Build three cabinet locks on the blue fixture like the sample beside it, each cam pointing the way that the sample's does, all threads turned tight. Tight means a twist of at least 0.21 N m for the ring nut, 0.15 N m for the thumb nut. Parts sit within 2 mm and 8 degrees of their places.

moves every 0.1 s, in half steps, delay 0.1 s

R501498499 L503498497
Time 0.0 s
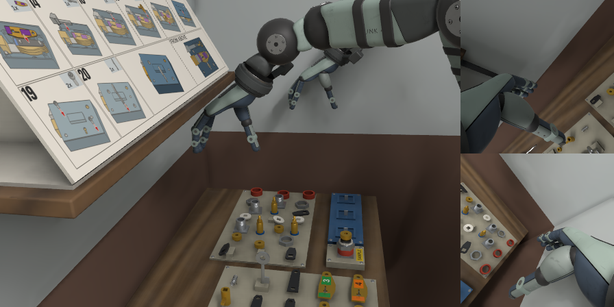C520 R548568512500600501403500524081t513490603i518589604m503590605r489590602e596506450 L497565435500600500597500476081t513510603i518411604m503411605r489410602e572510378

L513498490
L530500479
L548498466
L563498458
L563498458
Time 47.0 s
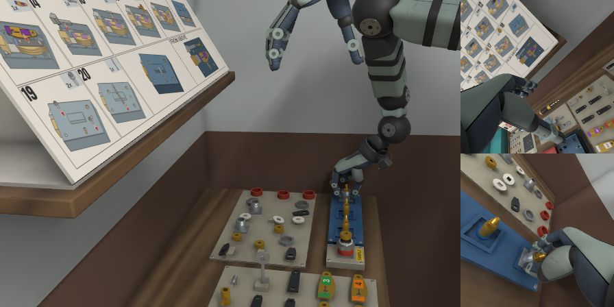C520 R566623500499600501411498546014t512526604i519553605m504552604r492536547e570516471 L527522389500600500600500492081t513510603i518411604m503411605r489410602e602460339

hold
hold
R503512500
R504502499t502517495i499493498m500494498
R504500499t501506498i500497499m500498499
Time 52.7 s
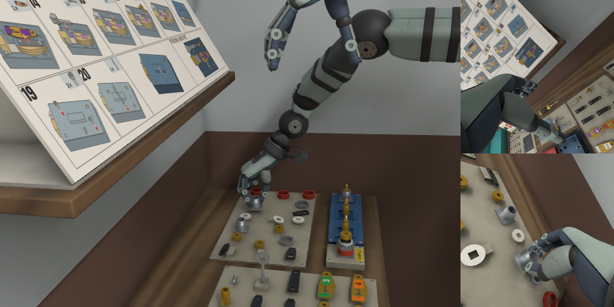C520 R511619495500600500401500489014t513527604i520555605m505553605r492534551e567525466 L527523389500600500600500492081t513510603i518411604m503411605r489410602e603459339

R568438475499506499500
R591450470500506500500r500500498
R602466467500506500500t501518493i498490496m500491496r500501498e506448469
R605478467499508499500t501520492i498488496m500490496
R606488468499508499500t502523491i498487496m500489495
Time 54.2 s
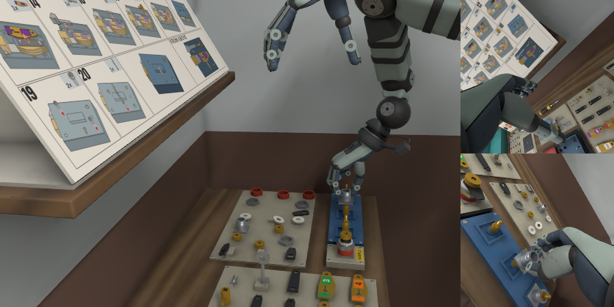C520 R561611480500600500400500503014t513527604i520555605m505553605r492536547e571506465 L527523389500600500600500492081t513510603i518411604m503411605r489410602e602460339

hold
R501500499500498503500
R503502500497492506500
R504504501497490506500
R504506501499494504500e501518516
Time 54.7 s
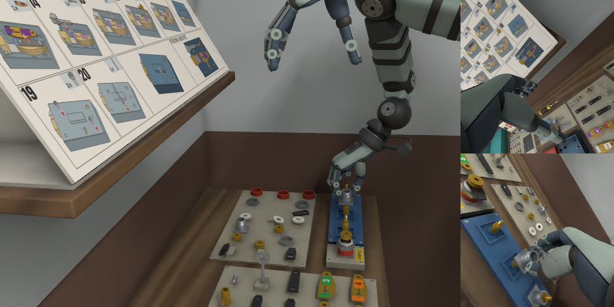C520 R561612481498600498400498499014t513527604i520555605m505553605r492536547e572507468 L527523389500600500600500492081t513510603i518411604m503411605r489410602e603460339

R503508497
R503510497
R501510496
R503510497
R503510500
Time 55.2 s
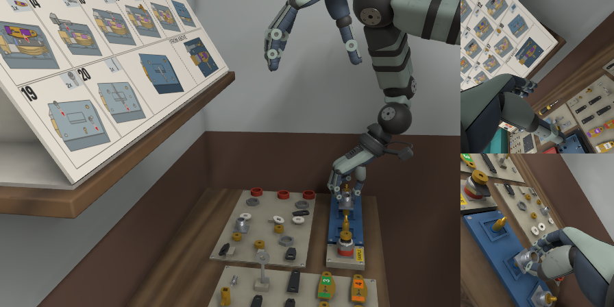C520 R561615480497600498400496497014t513527604i520555605m505553605r492536547e572511471 L527523389500600500600500492081t513510603i518411604m503411605r489410602e602459339

R503508500
R501508499
R503510497
R503510497
R501508499
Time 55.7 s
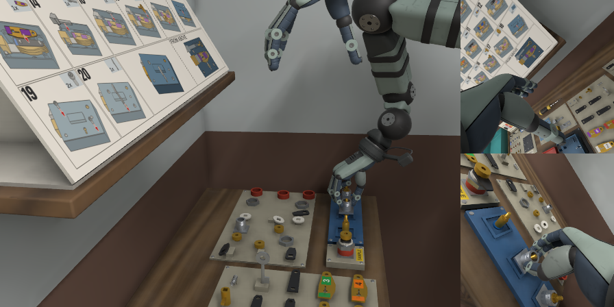C520 R562618481497600498400497497014t513527604i520555605m505553605r492536547e571514472 L527523389500600500600500492081t513510603i518411604m503411605r489410602e602459339

R501508499
R501510499
R501508499
hold
hold
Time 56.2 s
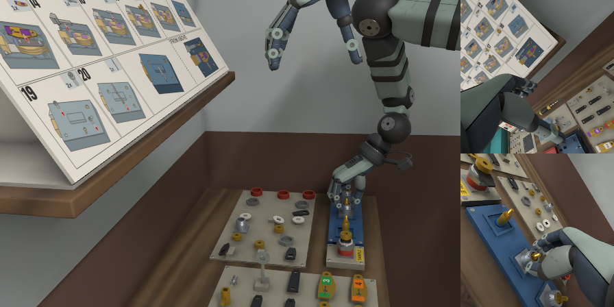C520 R561620481496600498400496497014t513527604i520554605m505552605r492536547e571516472 L527522389500600500600500492081t513510603i518411604m503411605r489410602e602459339

hold
R503504494500504500500
R503504492
R501504490500496500500
R501504490500486500500
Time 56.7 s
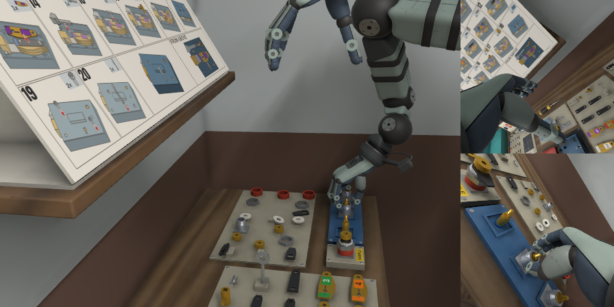C520 R561620480496600498400496499014t512527604i520554605m505553605r492536547e571516472 L527523389500600500600500492081t513510603i518411604m503411605r489410602e602459339

R501504490499482499500
R501504490499486499500
R503504492500506500500
R503504492500524500500
R503504494499516499500
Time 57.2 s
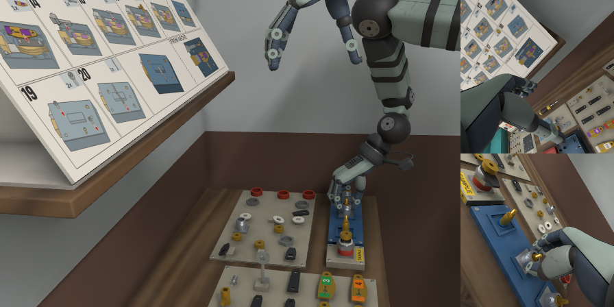C520 R561620480496600499400496495014t512527604i519554605m505553605r492536547e571516473 L527523389500600500600500492081t513510603i518411604m503411605r489410602e602459339

R501504499499498499500
R503506500
hold
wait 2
R503506497
R503512497
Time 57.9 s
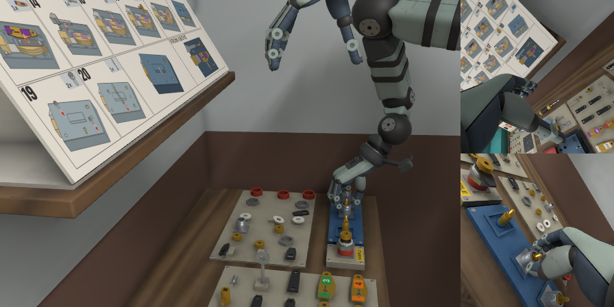C520 R561620480496600498400496498014t512527604i520554605m505553604r492536547e571516472 L527523389500600500600500492081t513510603i518411604m503411605r489410602e602459339

R501516499
R501518499
R503518497
R503518497
R504522499
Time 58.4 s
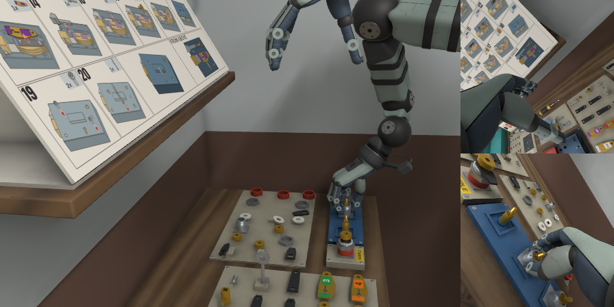C520 R561622480496600498400496498014t512527604i520554605m505553604r492536547e571518473 L527522389500600500600500492081t513510603i518411604m503411605r489410602e602459339

R504522499
R504524499
hold
hold
R503512500
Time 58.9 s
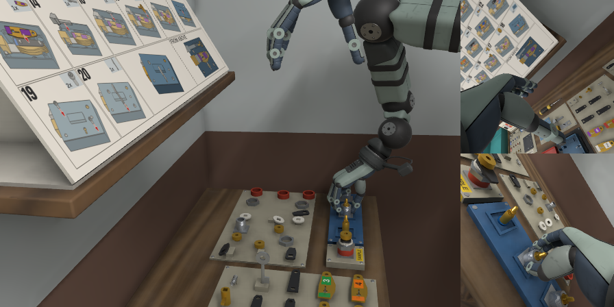C520 R561623480496600498400496498014t512528604i520554605m505553604r492536547e571518473 L527522388500600500600500492081t513510603i518411604m503411605r489410602e602459339

R503502500t502517494i499492498m500492497
R503498497t501506498i500497499m500497499
R503500497t499500500i500501500m500501500
Rt500499500
Rm500501500
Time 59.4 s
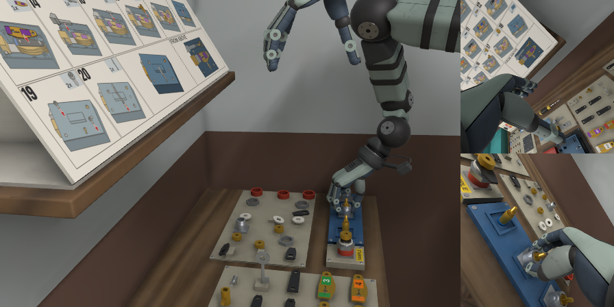C520 R561622480497600498400497497016t512526604i520555605m505553604r492536547e571517473 L526523389500600500600500492081t513510603i518411604m503411605r489410602e602460339

Ri500501500m500501500
Rt500498500i500503500m500503500
Rt500496500i500504500m500504500
hold
Rt500496500i500501500m500501500
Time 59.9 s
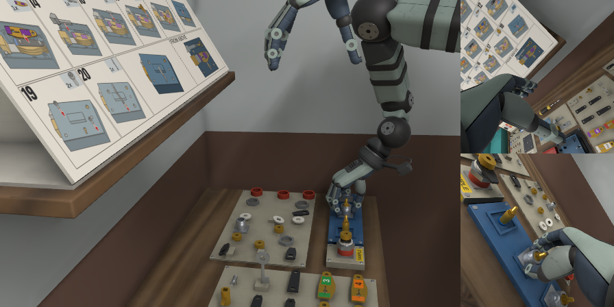C520 R561623480497600498400497497022t512524604i520559605m505558605r492536547e571517473 L527522389500600500600500492081t513510603i518411604m503411605r489410602e602459339

R501496499i500498500m500499500
R501480499e497488489
R501460499t500497500i500501500m500501500r500499502
R494438497t501496500i500503500m500503500r500499504
R480426494500496500500m500504500r500499506
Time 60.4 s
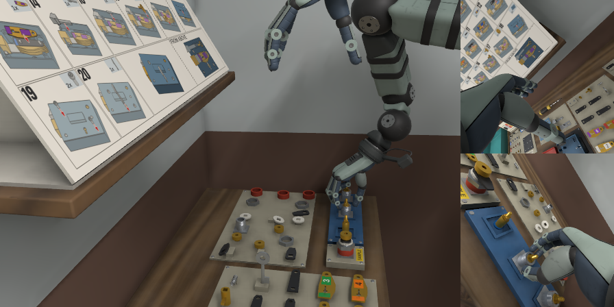C520 R561618480497600498400497498025t512520604i520558605m505558605r492535547e571514471 L527523389500600500600500492081t513510603i518411604m503411605r489410602e603460339

R449442491500492500500i500502500
R419466490501490499500r500499504
R404486488501490499500
R402494489501490499500r500500502e482506448
R404500488500490500500e483518460
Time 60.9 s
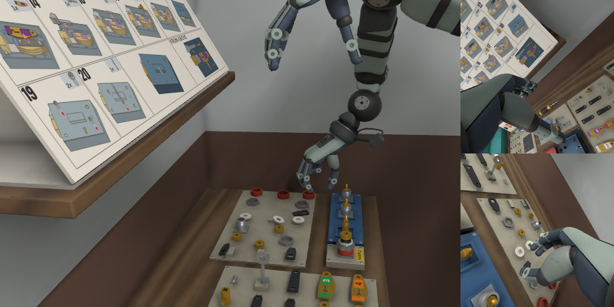C520 R543606478498600498401498490032t513517604i520561605m505561605r492534554e570502457 L527523389500600500600500492081t513510603i518411604m503411605r489410602e603460339

R404504488500490500500
R405510487503490500500
R407514488503490500500
R407522488500490500500
R411528492500490500500
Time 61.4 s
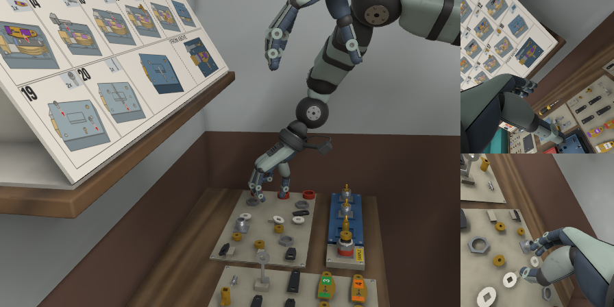C520 R516609475500600499402499480032t513517604i520561605m505562605r492534555e566509451 L527522389500600500600500492081t513510603i518411604m503411605r489410602e603460339

R427532494501490501500
R446530494501490501500
R470516496
R492502497501498501500
hold
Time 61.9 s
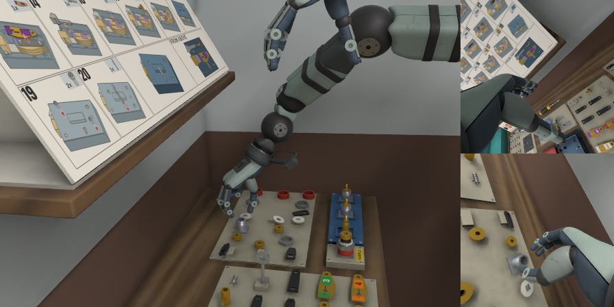C520 R501616473500600499404500472032t513517604i520561605m505562605r492534555e564522455 L526523389500600500600500492081t513510603i518411604m503411605r489410602e603460339

hold
R504516499
R503532500
R503532500
R501520499
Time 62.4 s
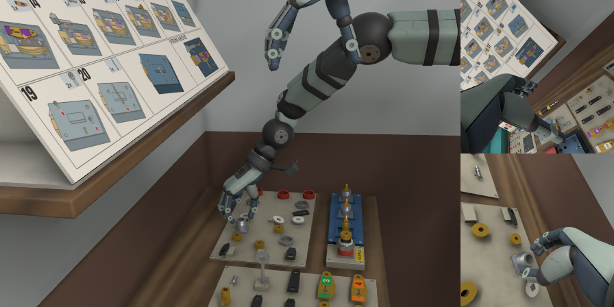C520 R501621473500600500404500472032t513517604i520561605m505562605r492534555e564525456 L527523389500600500600500492081t513510603i518411604m503411605r489410602e603460339

R503508497
R503500497
hold
Rt500503500i500497500m501498500
Rt500506500i500494500m501494500
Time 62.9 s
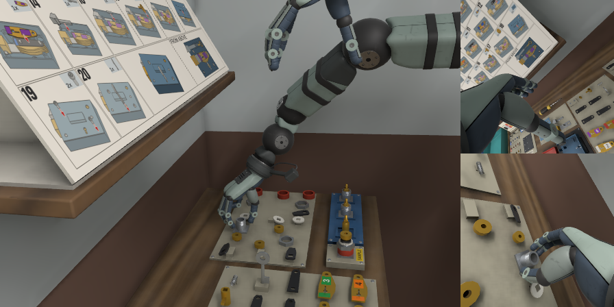C520 R501623473500600500404500472032t513517604i520561605m505562605r492534555e564528457 L527523389500600500600500492081t513510603i518411604m503411605r489410602e603460339

Rt500509500i500491500m500491500
Rt500506501i500495501m500494501
Rt500505499i499497499m500498499
Rt501514496i499494498m500496498r500500498
Rt502522491i498489496m499491496
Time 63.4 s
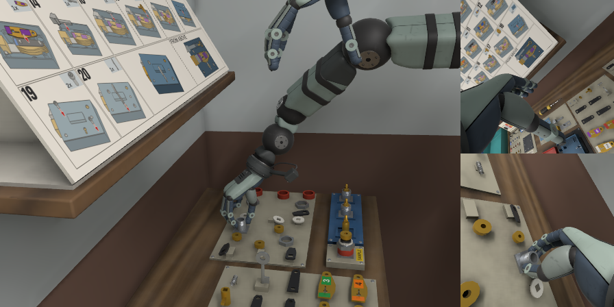C520 R501623473500600500404500472018t513524604i520555605m505554605r492534555e564528457 L527523389500600500600500492081t513510603i518411604m503411605r489410602e603460339

Rm499491496r500500497
R503492497t503521491i498486495m500490496
R503482497t503520492i498485495r500500498
R510464496r500500498
R523446492t502513496i499489497m500494498r500500498
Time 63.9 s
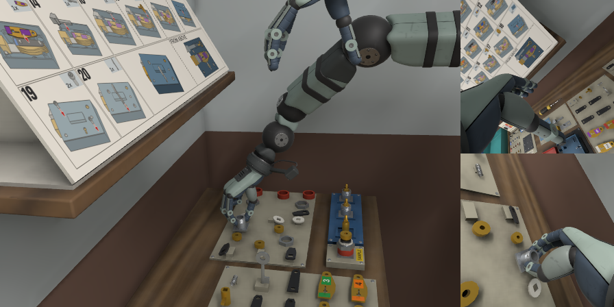C520 R501621473500600500404500472014t512528603i520555605m505553604r492534552e564527456 L527523389500600500600500492081t513510603i518411604m503411605r489410602e603460339

R543440486r500500498
R568446481r500500498
R586458477r500500498e507440462
R595468477t503517494i497489496r500501498
R596478475500500497500t503520493i497488496m499493497
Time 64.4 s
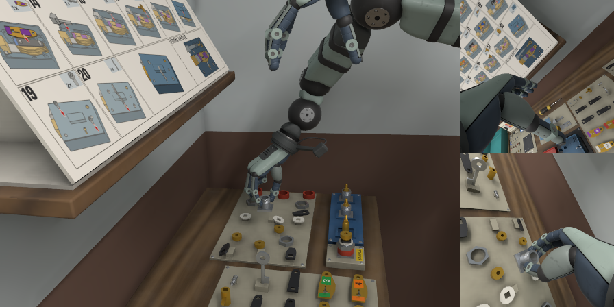C520 R517607470499600500404499472014t512526604i521554605m505552604r492534549e565509449 L527522389500600500600500492081t513510603i518411604m503411605r489410602e603460339

R599486475t504522491i497487495m499492496
R601490477r499501499
R601496477i498486495m500492497
R599502475
R596510475e500508523
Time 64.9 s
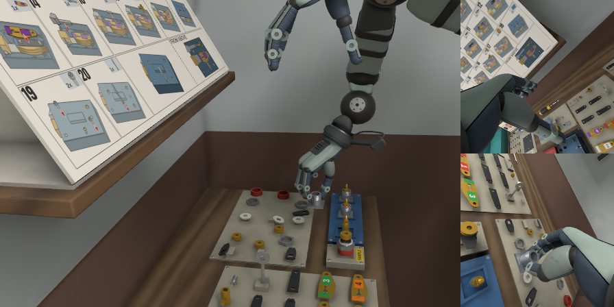C520 R544605464499600500404500473014t513527604i520554605m505552604r491536547e568500446 L527523389500600500600500492081t513510603i518411604m503411605r489410602e603460339

R574522481
R540534492
R514528497
R503514497
hold
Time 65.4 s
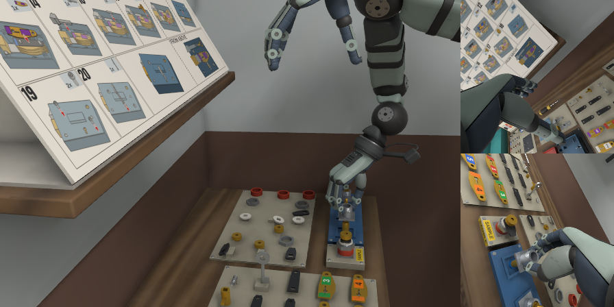C520 R557611461500600500404500473014t513527604i520554605m505552604r491536547e567506452 L527523389500600500600500492081t513510603i518411604m503411605r489410602e603460339

Rt502521492m500493497
hold
hold
R503498500
R503500503500498503500
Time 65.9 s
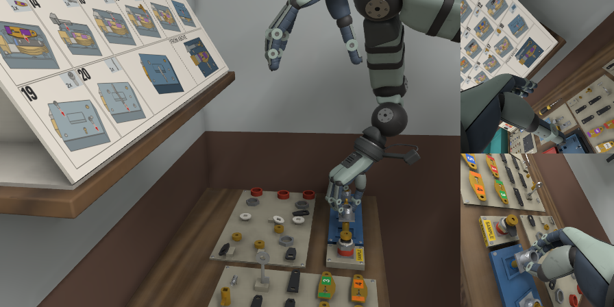C520 R556611461500600500404500473014t512527604i520554605m505552604r491536547e567506452 L527523389500600500600500492081t513510603i518411604m503411605r489410602e603460339

R503502503499496507500t502514495i499489496m500496498
R503506503497496506500
R503508500
R501508499
R501508499
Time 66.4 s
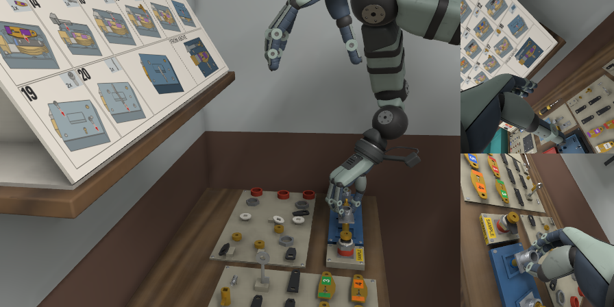C520 R556613462497600498405496470014t512527604i521554605m505552604r491536547e567509457 L527523389500600500600500492081t513510603i518411604m503411605r489410602e603460339

R503508497
R503508497
R501508499
R501508499
R501508499
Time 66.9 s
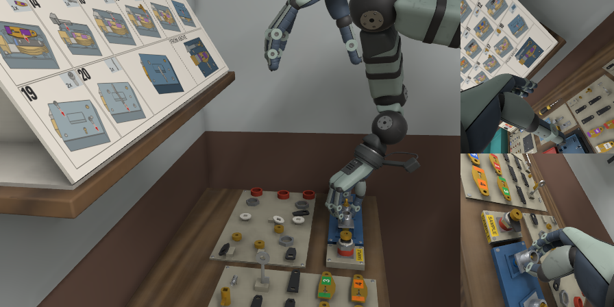C520 R556616462497600498405496470014t512527604i521554605m505552604r491536547e567511458 L527523389500600500600500492081t513510603i518411604m503411605r489410602e603460339

R501508499
R503508497
R503508497
R501508499
R503508500
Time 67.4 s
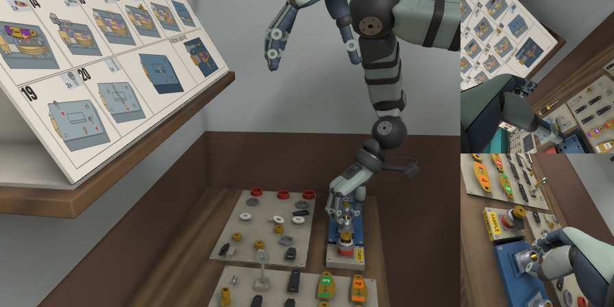C520 R556619462497600498405496470014t512527604i521554605m505552604r491536547e566514459 L527523389500600500600500492081t513510603i518411604m503411605r489410602e603460339

R503508500
R501508499501500501500t504515495i497488496m500496499
hold
Rt504518494i497487496m500495499
Rt504520492i498486495m500494498
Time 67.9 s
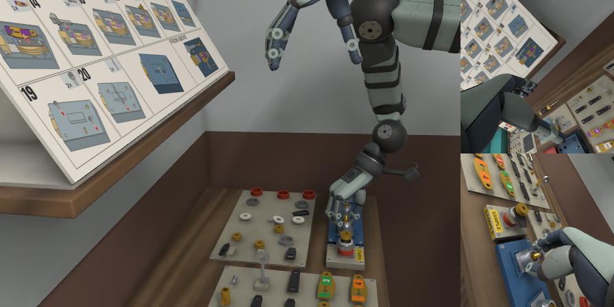C520 R556620462496600499405496470014t512527604i520554605m505552604r491536547e566516459 L527522389500600500600500492081t513510603i518411604m503411605r489410602e603460339

Rt504521491i498485494m500493497
R504504499
R504504496500496500500
R504504493
R506504492500510500500
R507504490500526500500
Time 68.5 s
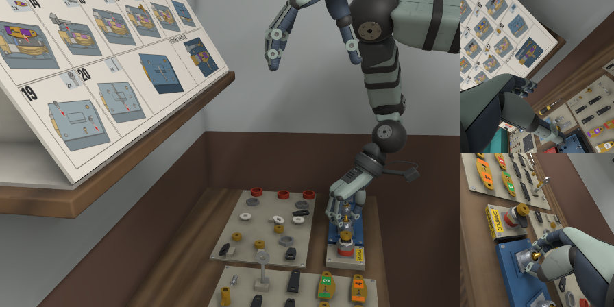C520 R556620461496600499405496469013t512527603i520554605m505551604r491536547e566516459 L527523389500600500600500492081t513510603i518411604m503411605r489410602e602460339

R507504490500526497500
R507504493500514497500
R504504493499492499500
R506506494499476499500t508521492i498486495e499514507
R503506497
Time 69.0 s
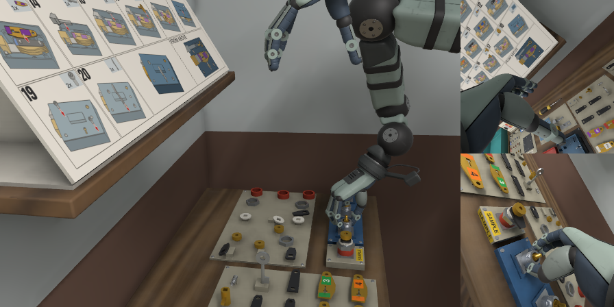C520 R557621461496600500402496481013t510527603i520553604m505552604r491536547e566515457 L527523389500600500600500492081t513510603i518411604m503411605r489410602e603460339

R503506500500498500500
R503504497500504500500
R503504497
hold
hold
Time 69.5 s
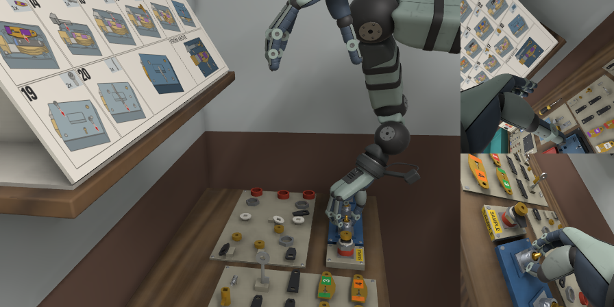C520 R556621461496600499403496475013t512527603i521554605m505551604r491536547e566516458 L527523389500600500600500492081t513510603i518411604m503411605r489410602e602459339

R503504497500496500500
R501504496
R501506496499510499500
R501504496500524500500
R501504496501524499500
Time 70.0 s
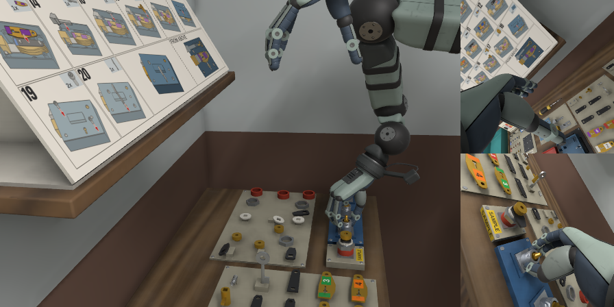C520 R556621461496600499402496480013t512527603i521553605m505551604r491536547e566516458 L527522389500600500600500492081t513510603i518411604m503411605r489410602e602459339

R501504496500514500500t507521492i497485495m500494498
R500506497500494500500
R500506497500476500500
R503506497500484500500t508522491m500495498
R504506496499500499500
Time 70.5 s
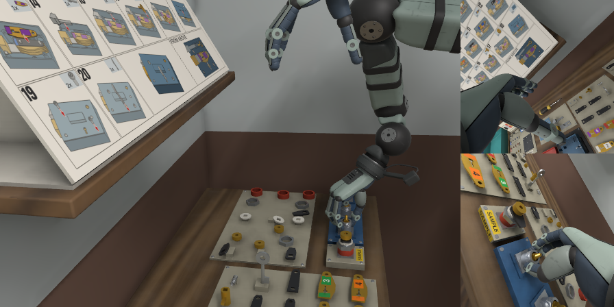C520 R556621462496600499402496478013t512526604i521553605m505551604r491536547e565516457 L527522389500600500600500492081t513510603i518411604m503411605r489410602e602459339

R504506496
hold
hold
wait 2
R504508496
R504512496i496484494
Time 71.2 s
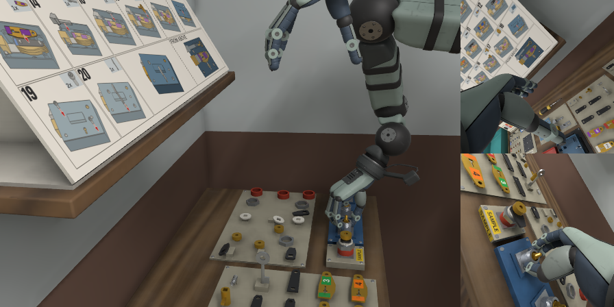C520 R556621462496600499402496480013t513527603i521553605m505551604r491536547e565516457 L527523389500600500600500492081t513510603i518411604m503411605r489410602e602459339

R503516497
R503518497
R504516496
R504518496
R504520496
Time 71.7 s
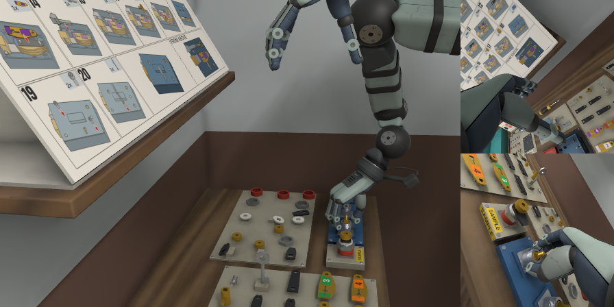C520 R556623462496600499402496480013t513527603i519554605m505551604r491536547e565518458 L527522389500600500600500492081t513510603i518411604m503411605r489410602e602459339

R504522496t503521492i499488496m500493497
hold
R503522497
hold
R503522497501500499500
hold
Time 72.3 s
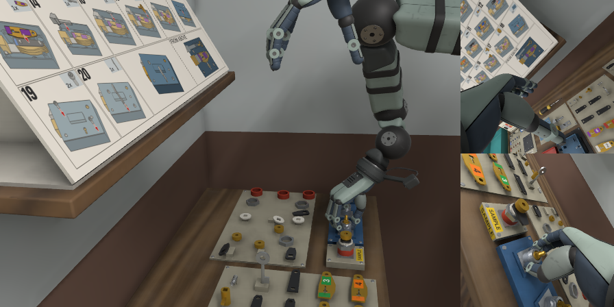C520 R556623462496600499402496480013t512527603i520554605m505551604r491536547e565518458 L527522389500600500600500492081t513510603i518411604m503411605r489410602e602460339

hold
R503510497
R503500497t502516494i499490497m500494497
R503498497t501505498i500497499m500498499
Rt501500500i500501500m500501500
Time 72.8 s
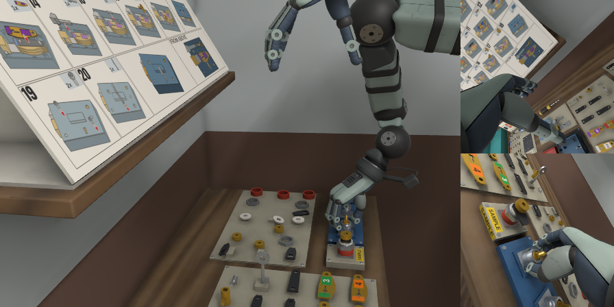C520 R556623462497600499402497481013t512527603i520554605m505551604r491536547e565517457 L526523389500600500600500492081t513510603i518411604m503411605r489410602e602460339

Rt501500500
R504500496t501500500i499501500m500502500
Rt500499500i500501500
Rt500497500i500503500m500503500
Ri500503500m500504500
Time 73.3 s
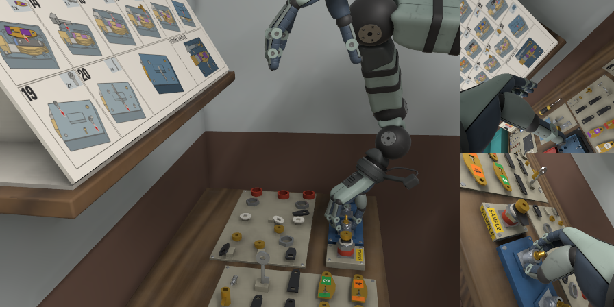C520 R556623461497600499402496480018t512525603i520557605m505553604r491536547e565517457 L527522389500600500600500492081t513510603i518411604m503411605r489410602e603459339

Rt501497500
Ri499500500m500501500
R501496499i500499500
R501480499t500499501m500501501r500499504
R501462501t500496501i501502500m500504501e504468490
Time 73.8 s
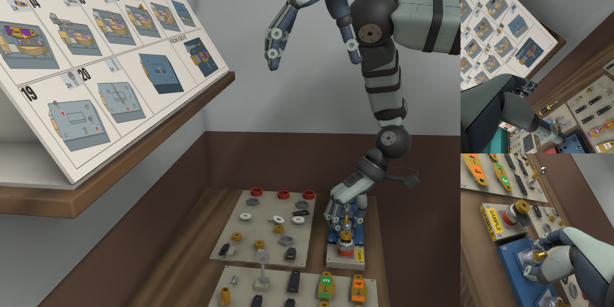C520 R557622461497600499402497480024t513522603i519558605m505556604r491536547e565517457 L527523389500600500600500492081t513510603i518411604m503411605r489410602e603459339

R500446511500502500500t500493501i500506500m501508501r500500505e509452489
R496438527500508500500t500493501i500507500m501508501r501499505e513444490
R490456555499518499500
R484482580499526499500t500497500
R480500593499530499500r500500501
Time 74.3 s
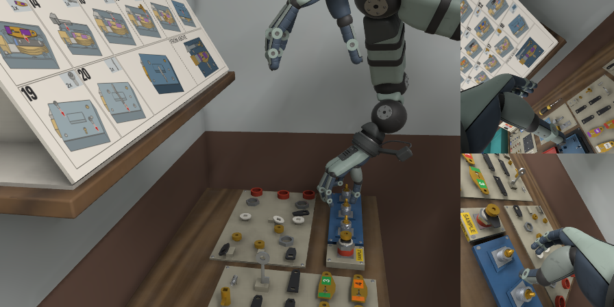C520 R555610470497600499401497490039t512514605i520565605m506565605r492534554e568506456 L527522389500600500600500492081t513510603i518411604m503411605r489410602e603459339

R480506596501532499500t500504500i500498500m500498500r500500501
R481510595501532499500t500506500i500495500m500495500
R481514592501530499500t500499500i500501500m500501500
R482522590501530499500i500502500
R484530586501530499500e498536521
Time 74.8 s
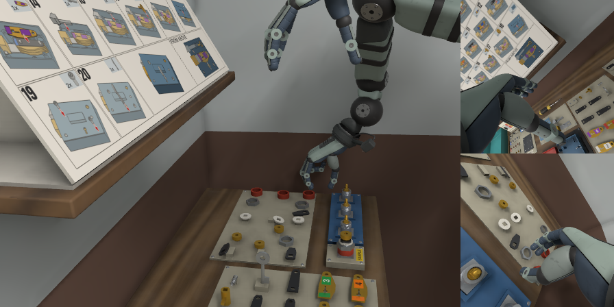C520 R548613496499600499402499518035t512516605i520563605m506563605r492534555e570508464 L527523389500600500600500492081t513510603i518411604m503411605r489410602e602459339

R487534569501530499500
R491532551501530499500
R494518525501518501500
R500504506501506501500
hold
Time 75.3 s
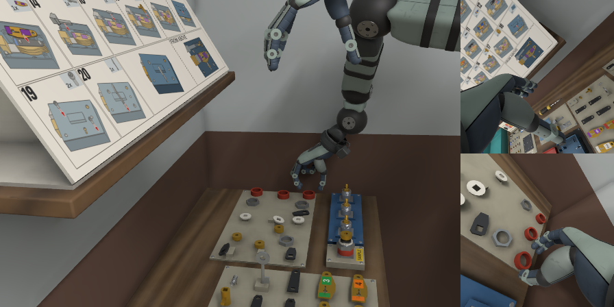C520 R545620511500600500408500540040t512513605i520565605m506566605r492534555e569515468 L527523389500600500600500492081t513510603i518411604m503411605r489410602e603459339

hold
hold
R500498497
hold
hold
R501498496
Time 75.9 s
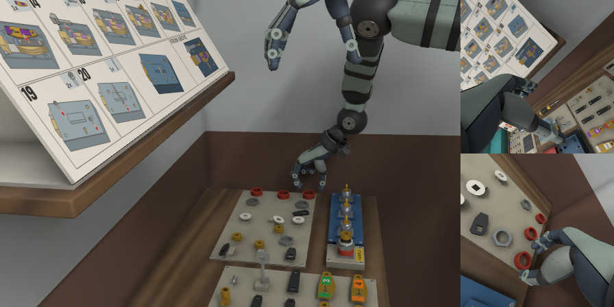C520 R545620511500600500408500540040t512513605i520565605m506566605r492534555e569515468 L527523389500600500600500492081t513510603i518411604m503411605r489410602e603459339

hold
hold
hold
R499510499
R499520499
R500520500
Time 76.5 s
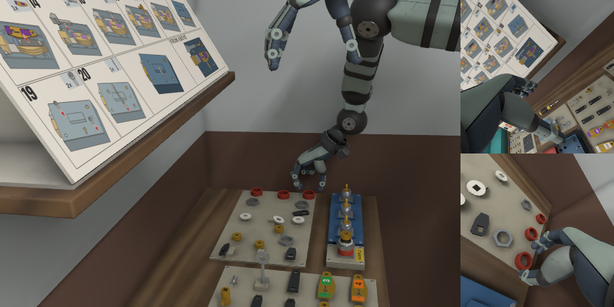C520 R545621511500600500408500540040t512513605i520565605m506566605r492534555e569516468 L527523389500600500600500492081t513510603i518411604m503411605r489410602e603459339

R503514500
R501506499
hold
hold
R503498497t500502500i500498500m500498500
Rt500506500i500495500m500494500
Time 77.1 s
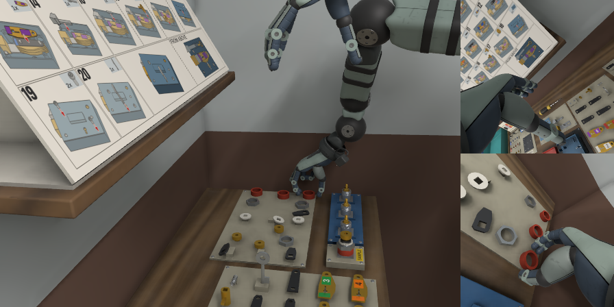C520 R544625511500600500408500540040t512513605i520565605m506566605r492534555e569519469 L527523389500600500600500492081t513510603i518411604m503411605r489410602e603459339

Rt500509500i500492500m500491500
Rt500505500i500495500m500495500
Rt500504500i500495500m500494500
Rt500501500i500499500m500499500
Rt501506499i500498500m500496499r500500499
